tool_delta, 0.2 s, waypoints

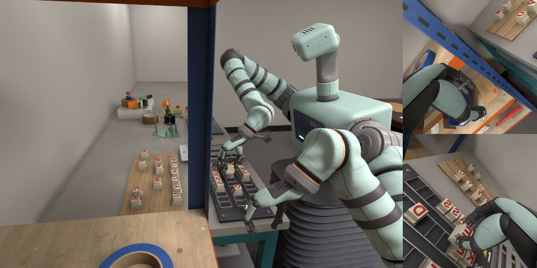R 109 395 698, -1 100 0, -99 -1 -15, 18, tips 13 24 104, 18 54 105, 3 55 105. L 137 349 364, 0 100 0, 99 0 15, 34, tips 13 -16 104, 18 -63 106, 4 -63 105. Base. Camera 470, 1 37 93, 100 -2 0

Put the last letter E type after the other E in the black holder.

R501493503501500500485t501509498i500495499m500497499 L500500500500500500501t500500500i500500500m500500500 B500500500
